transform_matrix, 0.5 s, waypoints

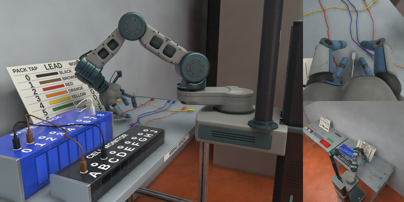R 517 51 50, -25 -68 -69, -50 70 -51, 58, tips 0 -39 158, 39 0 158, 0 38 157, -38 0 158. Base. Camera -119 1043 360, 45 -87 -23, -89 -46 -1
matrix: -0.829 -0.500 -0.252 0.517 -0.217 0.702 -0.679 0.051 0.516 -0.508 -0.690 0.050; gripper: 0.058; thumb: 0.000 -0.039 0.158; index: 0.039 0.000 0.158; middle: 0.000 0.038 0.157; ring: -0.038 0.000 0.158
base: 0.000 0.000 0.000

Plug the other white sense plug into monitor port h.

matrix: -0.827 -0.504 -0.250 0.517 -0.220 0.699 -0.680 0.052 0.518 -0.507 -0.689 0.048; gripper: 0.042; thumb: 0.000 -0.028 0.158; index: 0.027 0.000 0.158; middle: 0.000 0.028 0.157; ring: -0.028 0.000 0.158
